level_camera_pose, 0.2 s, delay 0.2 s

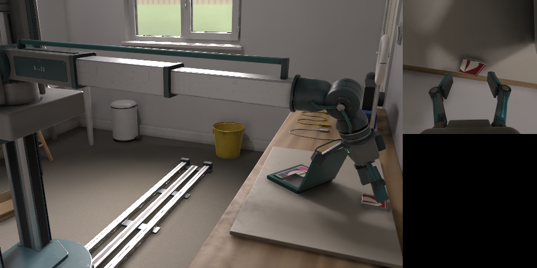R 392 388 760, 41 91 -1, 3 -1 100, 73. Base. Camera 440, 0 32 95, 100 0 0
R598597440541591499503499600073 B500500500

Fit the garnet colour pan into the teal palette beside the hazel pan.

R599599441541591497507500600072
